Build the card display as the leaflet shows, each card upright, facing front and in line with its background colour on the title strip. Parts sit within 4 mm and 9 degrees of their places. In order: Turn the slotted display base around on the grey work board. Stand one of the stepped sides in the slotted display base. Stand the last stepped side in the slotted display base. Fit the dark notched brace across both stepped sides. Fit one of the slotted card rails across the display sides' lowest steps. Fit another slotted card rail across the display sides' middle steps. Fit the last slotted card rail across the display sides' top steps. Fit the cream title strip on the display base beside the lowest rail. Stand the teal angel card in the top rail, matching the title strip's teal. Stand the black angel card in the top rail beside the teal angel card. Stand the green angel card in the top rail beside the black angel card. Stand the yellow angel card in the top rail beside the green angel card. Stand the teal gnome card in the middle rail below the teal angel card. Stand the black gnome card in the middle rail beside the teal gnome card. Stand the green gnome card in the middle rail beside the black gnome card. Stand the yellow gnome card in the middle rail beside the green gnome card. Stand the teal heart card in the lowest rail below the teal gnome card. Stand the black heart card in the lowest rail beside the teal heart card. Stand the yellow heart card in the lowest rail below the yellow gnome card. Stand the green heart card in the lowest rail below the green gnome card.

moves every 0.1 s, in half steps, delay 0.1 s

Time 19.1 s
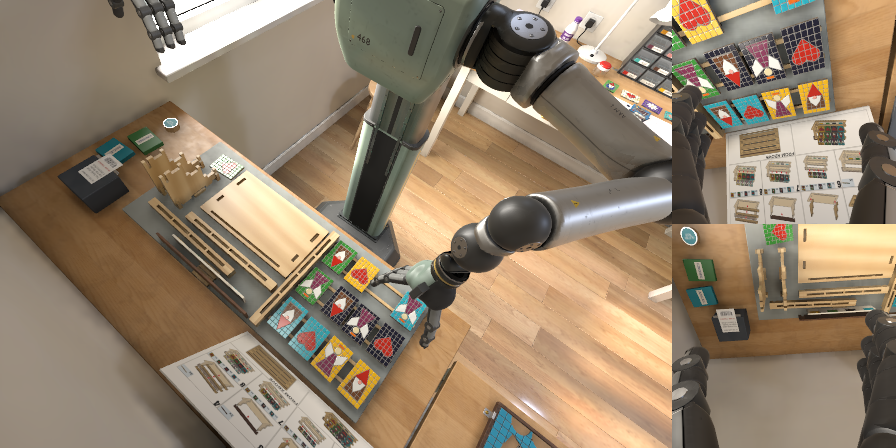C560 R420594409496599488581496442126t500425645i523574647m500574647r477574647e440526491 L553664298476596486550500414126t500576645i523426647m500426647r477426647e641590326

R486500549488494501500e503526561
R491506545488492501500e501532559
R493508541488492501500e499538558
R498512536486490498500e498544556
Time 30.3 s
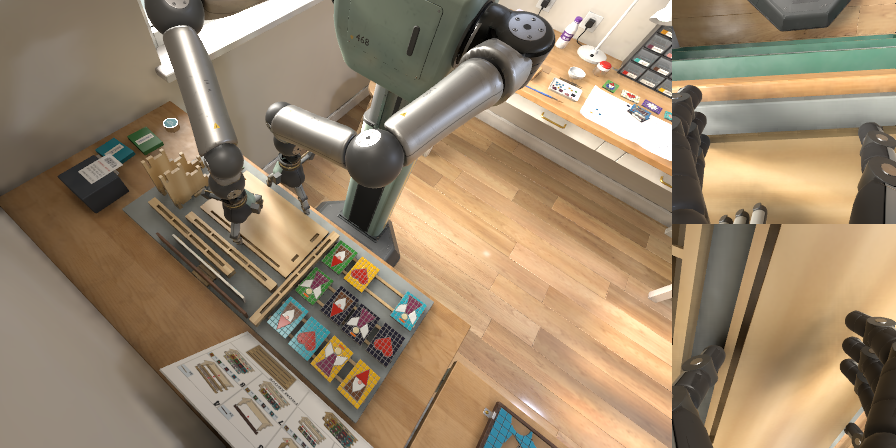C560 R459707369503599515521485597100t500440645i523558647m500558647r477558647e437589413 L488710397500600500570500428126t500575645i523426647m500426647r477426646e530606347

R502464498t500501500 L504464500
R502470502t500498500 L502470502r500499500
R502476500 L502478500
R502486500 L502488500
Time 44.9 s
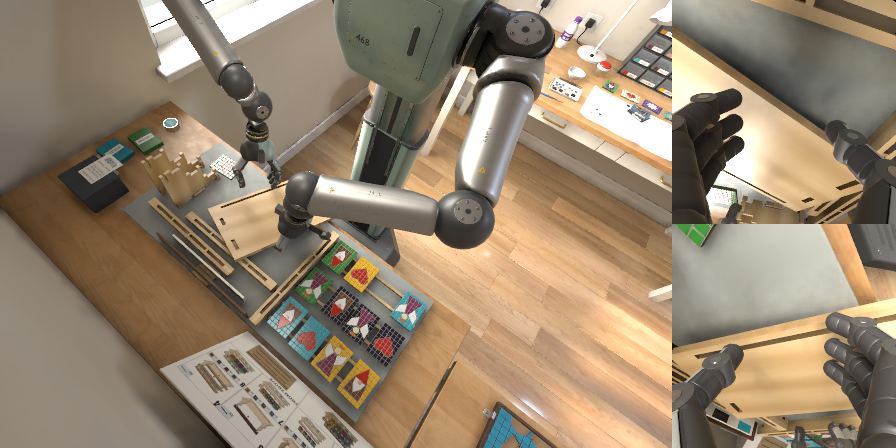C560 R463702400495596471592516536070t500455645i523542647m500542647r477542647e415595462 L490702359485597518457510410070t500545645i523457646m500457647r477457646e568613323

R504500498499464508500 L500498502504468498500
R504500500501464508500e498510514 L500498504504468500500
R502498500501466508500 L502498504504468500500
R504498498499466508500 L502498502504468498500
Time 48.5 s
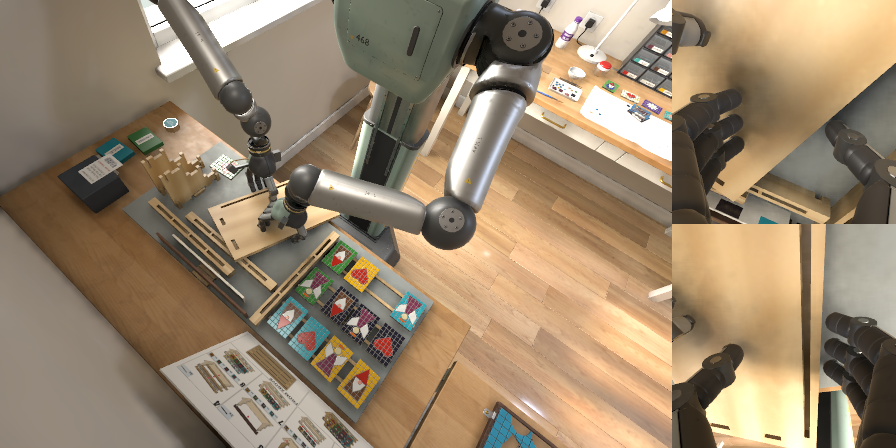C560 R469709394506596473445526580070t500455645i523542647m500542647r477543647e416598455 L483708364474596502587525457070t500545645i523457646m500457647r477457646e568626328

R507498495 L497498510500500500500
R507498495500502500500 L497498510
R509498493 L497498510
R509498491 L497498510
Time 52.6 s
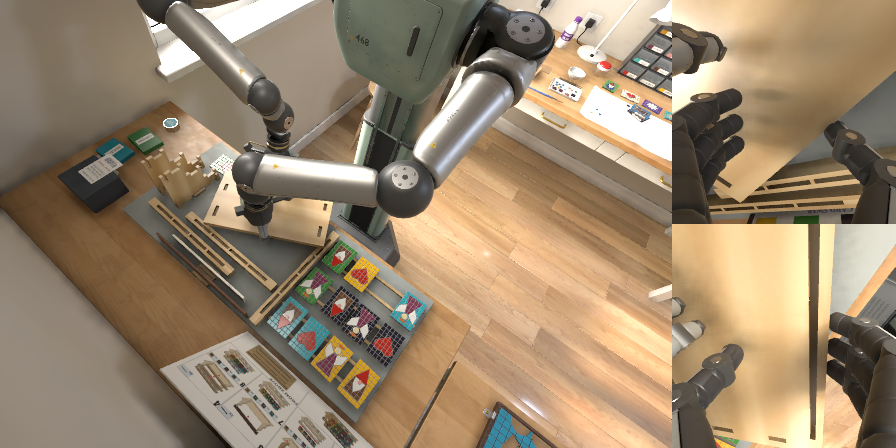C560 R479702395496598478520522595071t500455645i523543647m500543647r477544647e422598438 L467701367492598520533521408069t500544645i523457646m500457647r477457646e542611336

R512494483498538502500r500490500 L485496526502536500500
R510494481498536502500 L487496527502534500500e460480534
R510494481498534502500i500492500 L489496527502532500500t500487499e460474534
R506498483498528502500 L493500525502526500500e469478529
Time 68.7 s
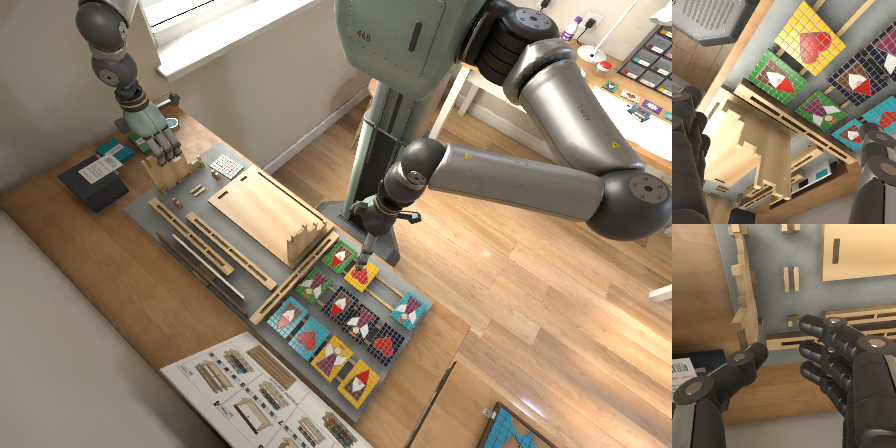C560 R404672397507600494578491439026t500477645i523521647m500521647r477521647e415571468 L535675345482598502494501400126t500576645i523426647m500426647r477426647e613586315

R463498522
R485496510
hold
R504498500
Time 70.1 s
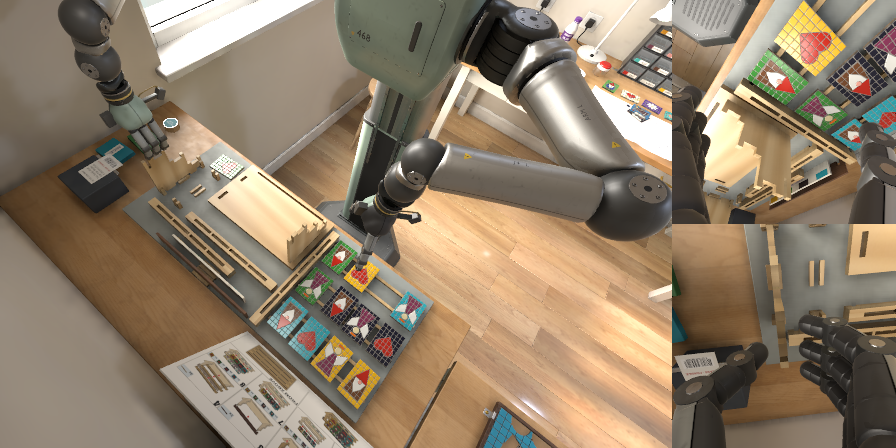C560 R397672401507600495578491439026t500477645i523521647m500521647r477521647e415573470 L535675345482598502494501400126t500576645i523426647m500426647r477426647e613586315

R504514500e500516498
R504528500498502500500
R502538500t500502500i500498500m500498500r500498500
R502554504t500505500i500495500m500495500r500495500
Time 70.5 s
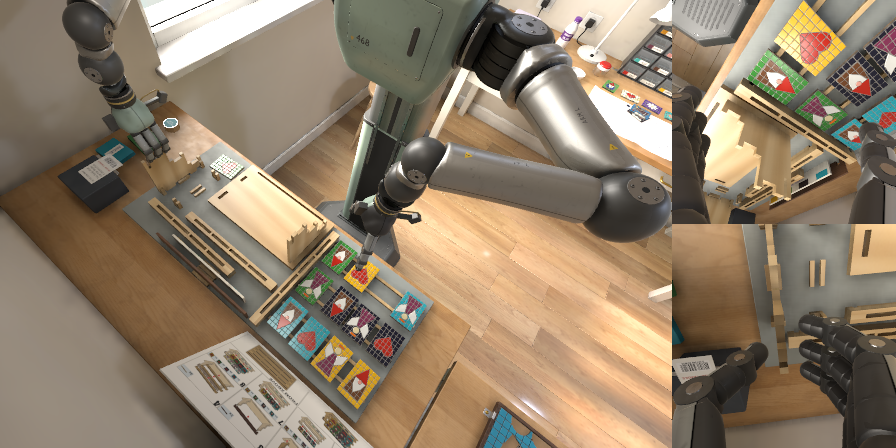C560 R397675401507600494578491438026t500477645i523521647m500521647r477521647e415575470 L535675345482598502494501400126t500576645i523426647m500426647r477426647e614587315

R502560502t500505500i500495500
R502558500t500507498i500496499m500497499r500497499
R502550500t500501500i500499500m500499500r500499500
R502534502t500505498i500497499m500497499r500497499
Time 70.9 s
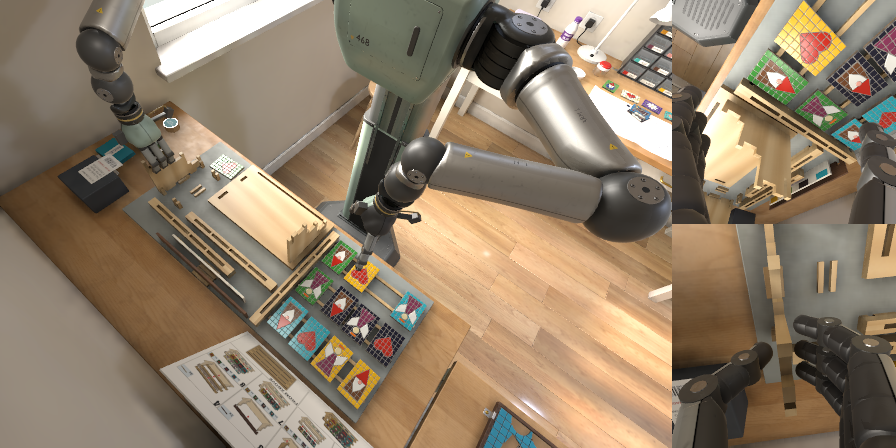C560 R397688401507600494578491438017t500482645i523517647m500516646r477516647e414581467 L535675345482598502494501400126t500576645i523426647m500426647r477426647e613587315

R504520502t500510496i500494498m500494498r500494498
R504510500t500502500i500498500m500498500r500498500
R502504500t500501502i500497501m500497501r500497501
Rt500495502i500498501m500503501r500503501
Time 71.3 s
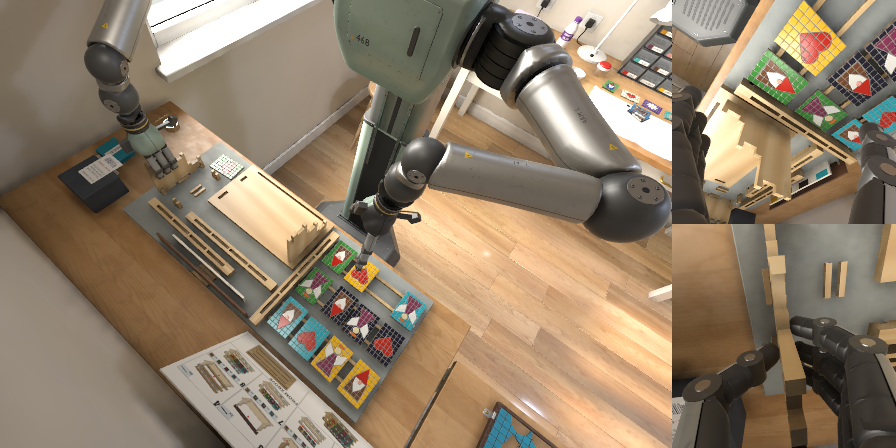C560 R397694401507600494578491438007t500488643i523513645m500513645r477513645e414584466 L535675345482598502494501400126t500576645i523426647m500426647r477426647e613587315

Ri500496500
Ri500495500
Ri500495500
Ri500495500
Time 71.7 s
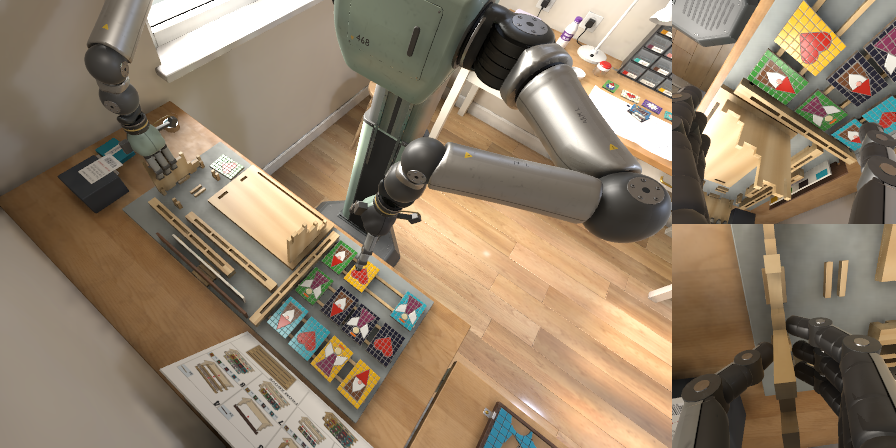C560 R397694401507600494578491438014t500484645i523510646m500515646r477515646e414585466 L535675345482598502494501400126t500576645i523426647m500426647r477426647e613587315

Rt500504499i500498499m500498500r500498500
Rt500509497i500497498m500496499r500496499
Rt500507498i500500499m500497499r500497499
R500498504t500501500i500505500m500501500r500501500
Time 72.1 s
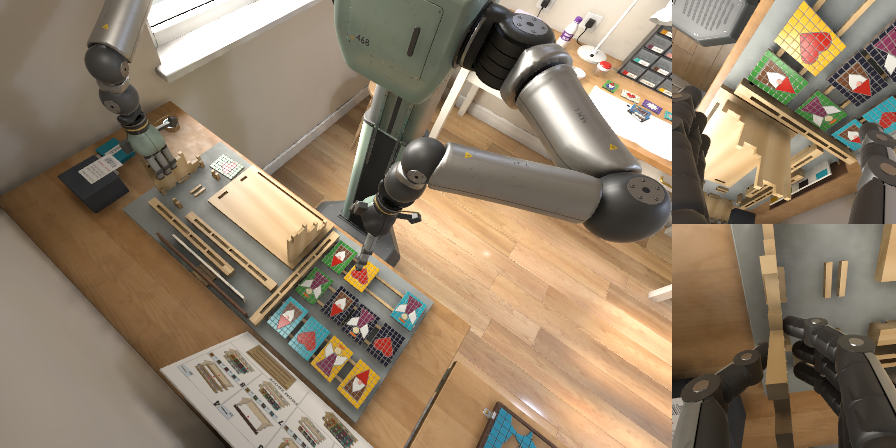C560 R397694401507600494578491438012t500485644i523508647m500514646r477514646e414585466 L535675345482598502494501400126t500576645i523426647m500426647r477426647e613587315

R500498504t500496501i500507500m500504501r500504501
R500498504t500494501i500507500
Rt500500501i500498500m500500501r500499501
Rt500504500i500495500m500496500r500495500
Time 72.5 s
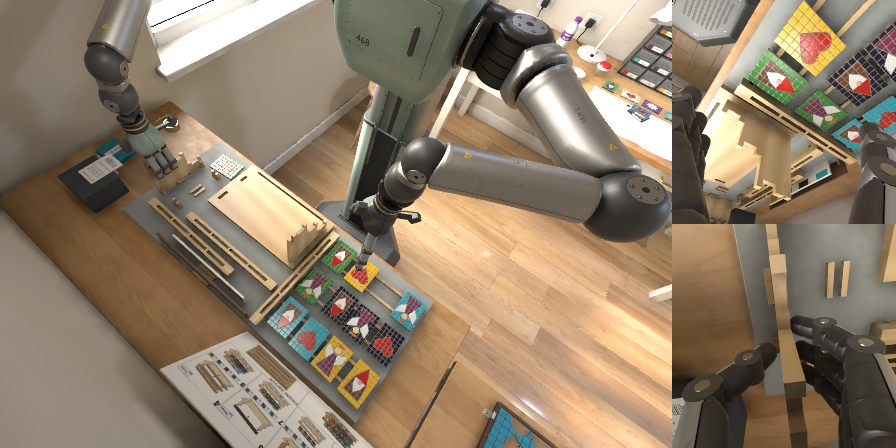C560 R396694401507600494578491438014t500484644i523515647m500515646r477516646e414585466 L535675345482598502494501400126t500576645i523426647m500426647r477426647e613587315

Rm500495500
Rt500505500i500494500m500495500r500494500
Rt500502500i500499500m500495500r500495500
Rt500499500m500495500r500499500
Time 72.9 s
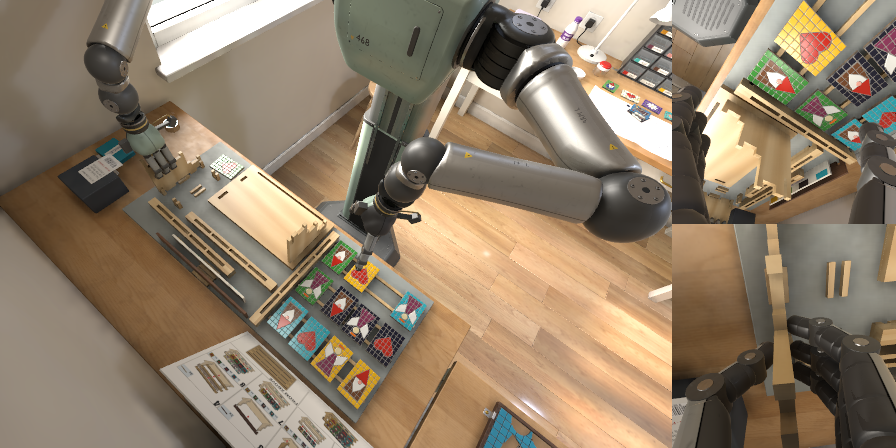C560 R396694401507600494578491438008t500487645i523511647m500512647r477511647e414585466 L535675345482598502494501400126t500576645i523426647m500426647r477426647e613587315

Rt500502499i500497499m500499499r500499499
Rt500512495i500492497m500495497r500494497
Rt500523489i500487495m500490495r500489495
Rt500528484i500484493m500486494r500485494
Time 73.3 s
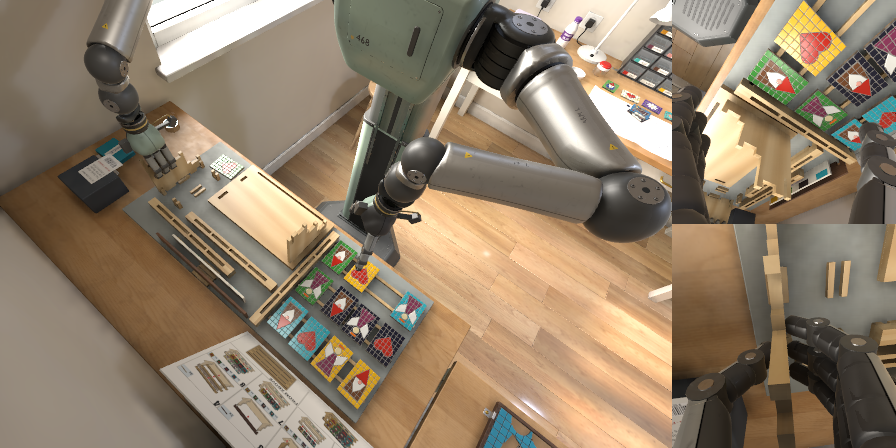C560 R396694401507600494578491438005t500487645i523509647m500509646r477510646e414585466 L535675345482598502494501400126t500576645i523426647m500426647r477426647e613587315

Rr500485494
Rt500526485m500486494
hold
Rr500485493
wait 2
R502488502
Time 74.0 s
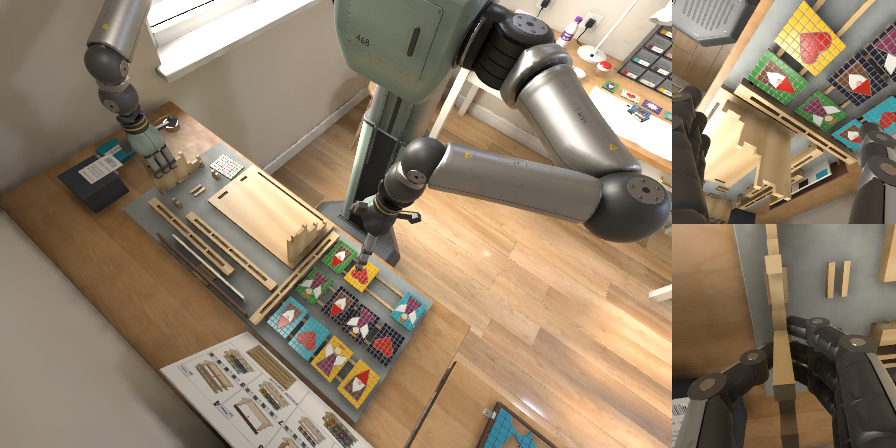C560 R396694401507600494578491438003t500488644i523509647m500509646r477509646e414585466 L535675345482598502494501400126t500576645i523426647m500426647r477426647e613587315

R502476502
R508464499e500478500
R519456496502498502500
R543462493506498505500
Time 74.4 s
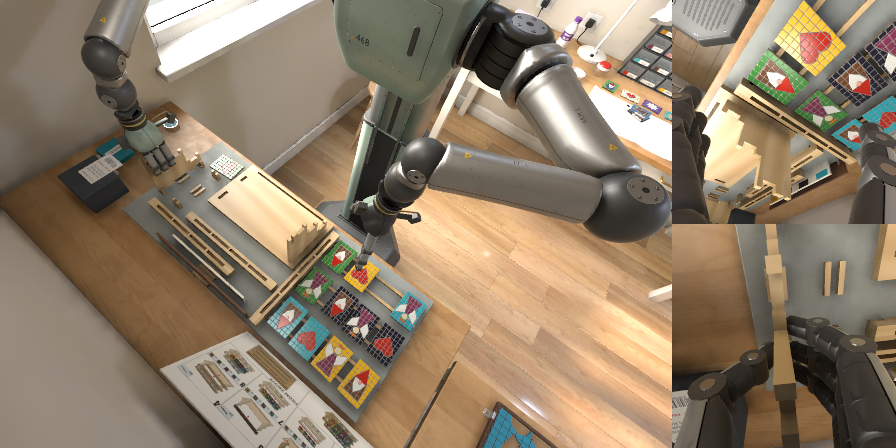C560 R397690401507600494578491438003t500488644i523509647m500509646r477509646e414582467 L535675345482598502494501400126t500576645i523426647m500426647r477426647e613587315

R568476488509500507500
R589488480513500510500
R605498476515498510500
R612502475515498510500e511494423
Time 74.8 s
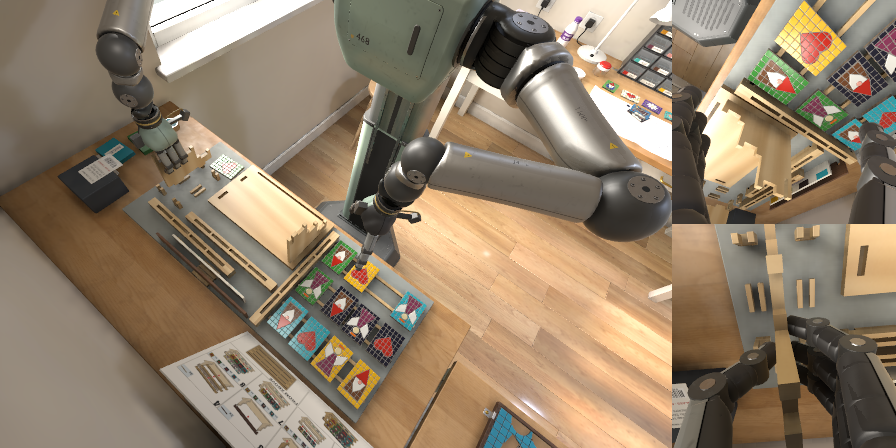C560 R409685398502600500579498438003t500489644i523509647m500509646r477509646e415579464 L535675345482598502494501400126t500576645i523426647m500426647r477426647e613587315

R607502476513498512500e518496413
R601506477513498510500e522500410
R587510482511498507500e526508414
R560512489507498505500i500483492e521510438
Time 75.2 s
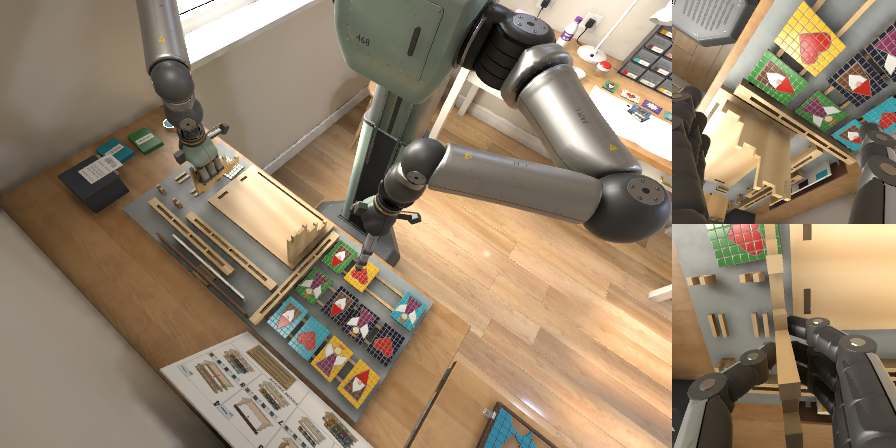C560 R433686393494599510579511440003t500489644i523509647m500509646r477509646e418578446 L535675345482598502494501400126t500576645i523426647m500426647r477426647e613587315

R533514496e516514462
R514510500502500500500e506506483
hold
hold
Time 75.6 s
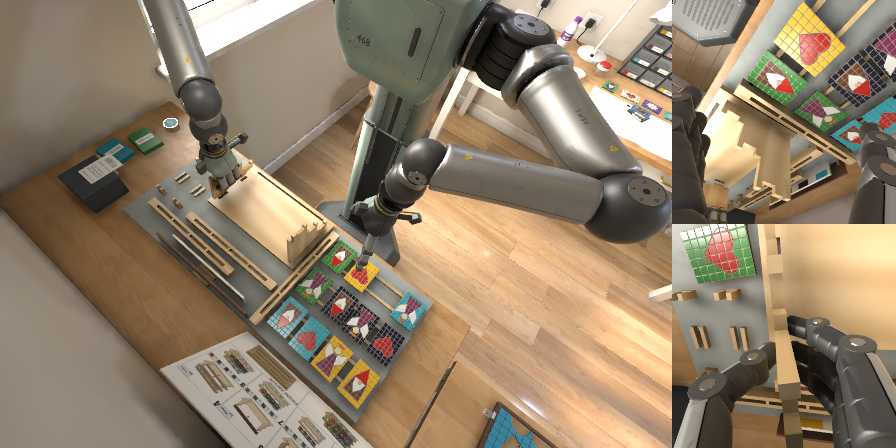C560 R441689391491599514579516441003t500489644i523509647m500509646r477509646e421580437 L535675345482598502494501400126t500576645i523426647m500426647r477426647e613587315

hold
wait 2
R500498502
hold
hold
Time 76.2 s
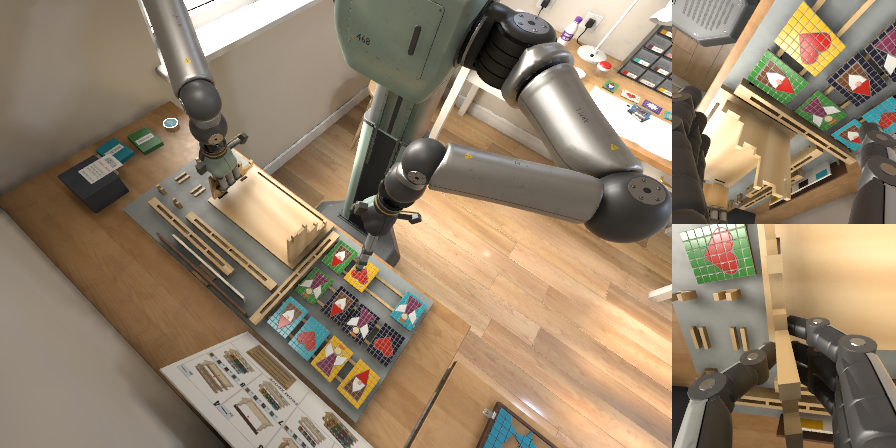C560 R441689391491599514579516441003t500489644i523509647m500509646r477509646e421580437 L535675345482598502494501400126t500576645i523426647m500426647r477426647e613587315

hold
R498504502
R498512502
R500512502
R500508502
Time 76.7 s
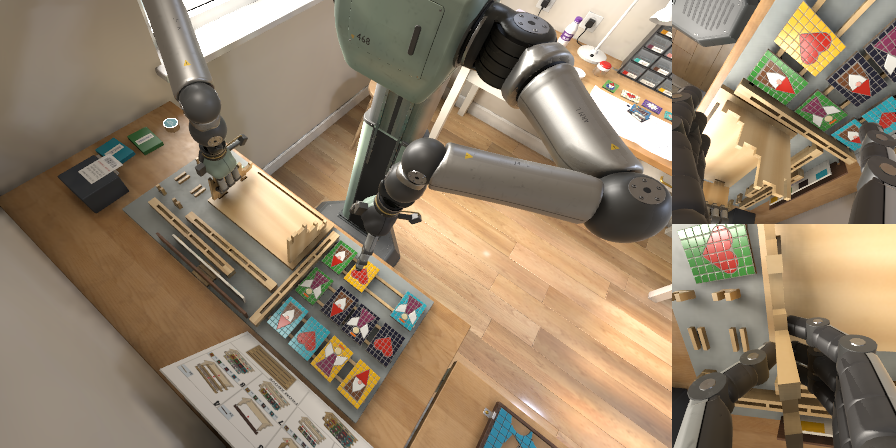C560 R441691391491599514579516441003t500489644i523509647m500509646r477509646e421581437 L535675345482598502494501400126t500576645i523426647m500426647r477426647e613587315

R502504498
R502500496500500502500
R506500501495500506500
R507500507489502507500
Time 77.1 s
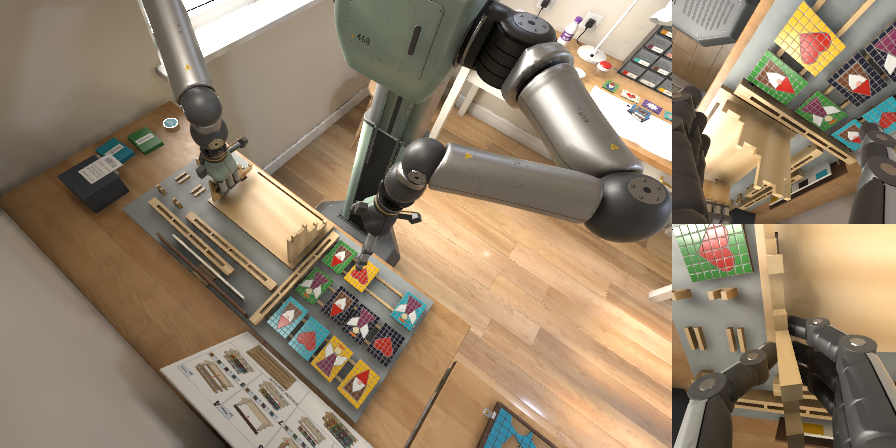C560 R441692390490599514579516441003t500489644i523509647m500509646r477509647e422582436 L535675345482598502494501400126t500576645i523426647m500426647r477426647e613587315

R505500509490504503500
R499498506492504497500
R491498511489502489500
R484500516484500480500
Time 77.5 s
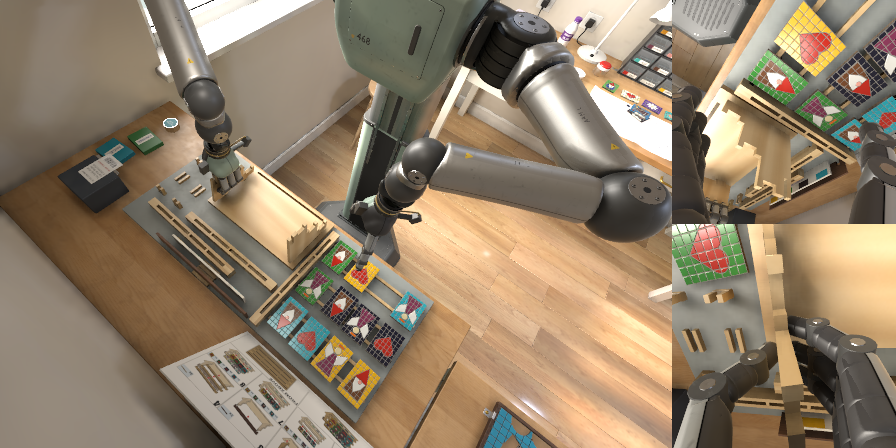C560 R441692391490599507578512438003t500489644i523509647m500509646r477509647e420582439 L535675345482598502494501400126t500576645i523426647m500426647r477426647e613587315

R482502518482498478500
R482502518484498480500
R491500511491500489500
hold
